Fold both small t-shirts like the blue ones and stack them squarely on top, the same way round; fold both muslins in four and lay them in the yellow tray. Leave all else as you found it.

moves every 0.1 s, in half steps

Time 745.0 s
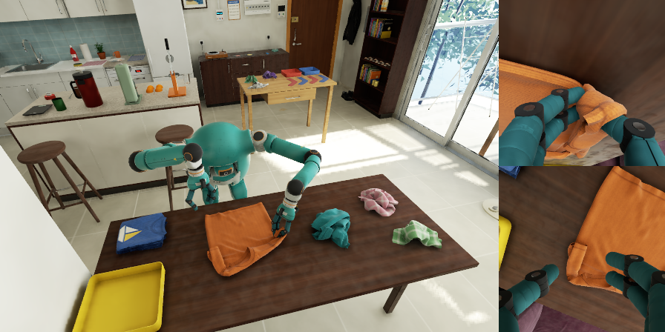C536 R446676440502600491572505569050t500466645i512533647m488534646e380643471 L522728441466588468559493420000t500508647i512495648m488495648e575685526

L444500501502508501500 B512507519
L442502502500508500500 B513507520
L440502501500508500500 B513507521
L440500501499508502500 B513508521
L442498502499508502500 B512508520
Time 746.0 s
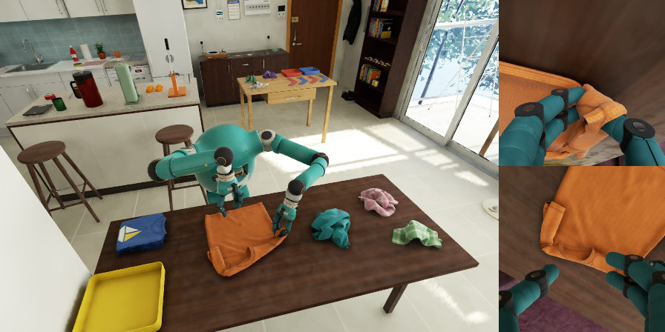C536 R475676432503600492562505578050t500466645i512533647m488534646e405643453 L523728441466588468560494420000t500508647i512495648m488495648e584687522

L490500501
hold
R497500501 L498498499
hold
hold
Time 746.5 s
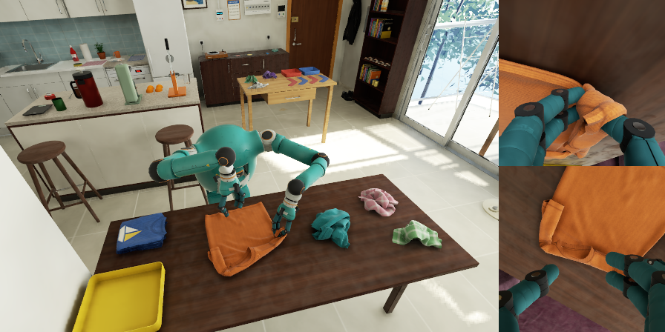C536 R476676432503600492562505578050t500466645i512533647m488534646e406643453 L522728441466588468560494420000t500508647i512495648m488495648e584687522

hold
hold
R508516498502486501500
R516532495502472501500t500504500i500497500m500497500
R521540495501466503500t500503500
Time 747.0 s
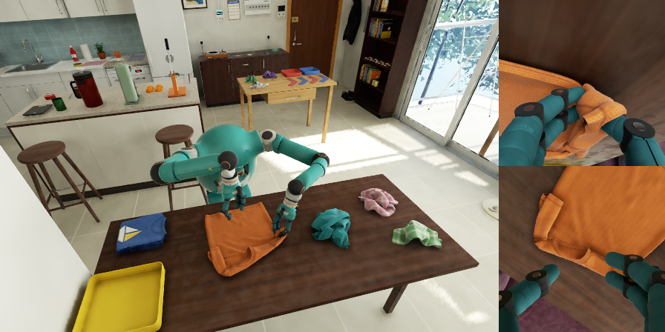C536 R478680431503600493551504586048t500468645i512532647m488533646e407645452 L522728441466588468560494420000t500508647i512495648m488495648e584687522

R520538497501466503500t500503500
R520538497504468502500t500507498i500493498m500494499
R519538494504468502500t500499500i500499500m500499500
R519540494501466503500t500499500
R519538494501466503500
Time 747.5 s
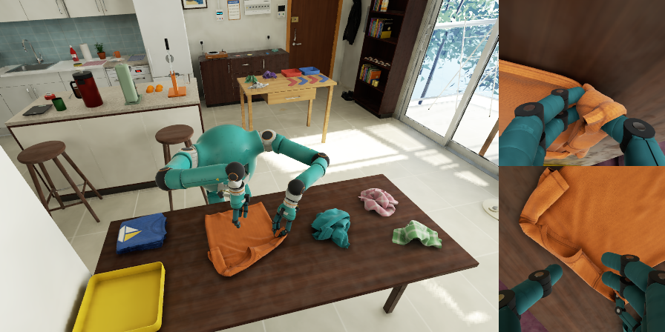C536 R483691430502600496522504597042t500470645i512529647m488530646e411651449 L522728441466588468560494420000t500508647i512495648m488495648e584687522

R520538497504468502500e516516495
R521538495504468502500e515514497
R519540494502466501500
R518540496501466503500
R519538494501468503500
